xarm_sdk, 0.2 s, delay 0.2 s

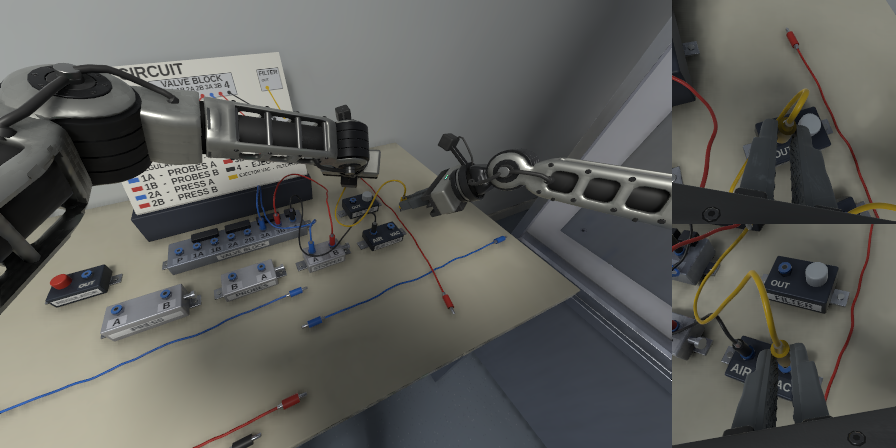R 551 -161 115, 43 58 -69, 80 -60 0, 12. L 618 -37 148, 70 -9 -71, -12 -99 1, 12. Base. Head 0 45. Camera 121 0 476, 71 0 -71, 0 -100 0
right.set_servo_cartesian([551.4, -161.4, 115.0, 179.7, -46.0, 53.6])
right.set_gripper_position(90)
left.set_servo_cartesian([618.2, -36.7, 147.6, 179.4, -45.2, -6.3])
left.set_gripper_position(91)
base.move(0.0, 0.0, 0.0)
head.move(0.1, 45.0)

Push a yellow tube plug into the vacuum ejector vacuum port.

right.set_servo_cartesian([557.9, -152.0, 101.1, 179.7, -45.9, 53.6])
right.set_gripper_position(0)
left.set_servo_cartesian([643.2, -37.7, 105.5, 179.8, -45.4, -6.7])
left.set_gripper_position(0)
